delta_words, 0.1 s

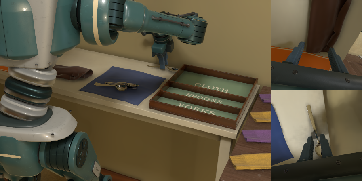R 123 692 1557, 12 97 22, 41 -25 88, 18. L -367 651 1558, 0 100 -1, -38 -1 -92, 60. Base. Camera 719, 0 46 89, 100 -1 0

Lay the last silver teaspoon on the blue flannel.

R right 1 down 6 away 1 L right 0 B500500500
